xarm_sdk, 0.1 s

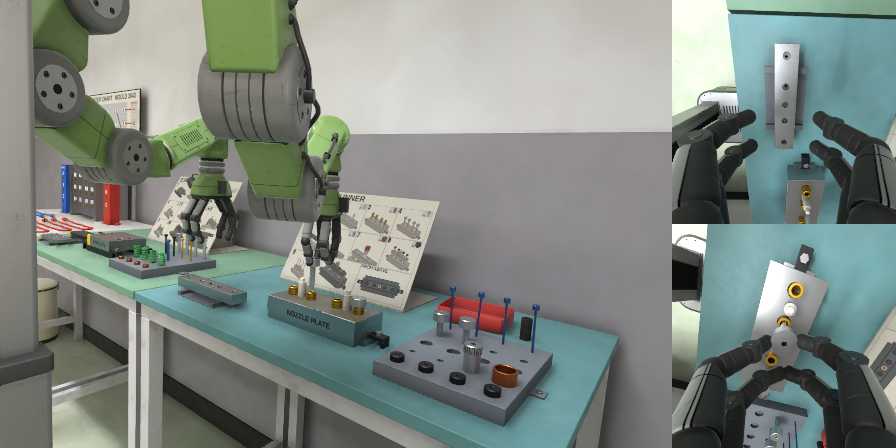R 500 42 114, 0 0 -100, 94 34 0, 21, tips 18 -18 146, 18 19 146, -18 5 142, -18 -5 141. L 431 336 129, 0 0 -100, 100 0 0, 60, tips 18 38 147, 18 -38 147, -18 -38 147, -18 38 147. Base. Camera -198 -546 299, 78 62 -12, 63 -78 6
right.set_servo_cartesian([500.2, 41.9, 114.0, -180.0, 0.2, 110.1])
right.set_gripper_position(144)
right.move_thumb(18.4, -18.0, 146.2)
right.move_index(18.4, 19.3, 146.4)
right.move_middle(-18.4, 5.0, 141.8)
right.move_ring(-18.4, -5.5, 141.3)
left.set_servo_cartesian([431.2, 336.2, 129.1, 179.8, 0.2, 90.1])
left.set_gripper_position(404)
left.move_thumb(18.4, 37.9, 146.9)
left.move_index(18.4, -38.0, 146.5)
left.move_middle(-18.4, -38.0, 146.5)
left.move_ring(-18.4, 38.0, 146.6)
base.move(0.0, 0.0, 0.0)

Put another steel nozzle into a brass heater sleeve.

right.set_servo_cartesian([500.1, 41.5, 109.2, -180.6, 0.4, 110.1])
right.set_gripper_position(46)
right.move_thumb(18.3, 4.7, 136.1)
right.move_index(18.4, -13.6, 130.8)
right.move_middle(-18.4, -11.5, 133.0)
right.move_ring(-18.4, 11.0, 132.7)
left.set_servo_cartesian([431.3, 336.2, 129.1, 179.9, 0.1, 90.1])
left.set_gripper_position(406)
left.move_thumb(18.4, 38.2, 146.9)
left.move_index(18.4, -37.8, 147.1)
left.move_middle(-18.4, -37.8, 147.1)
left.move_ring(-18.4, 37.6, 147.1)
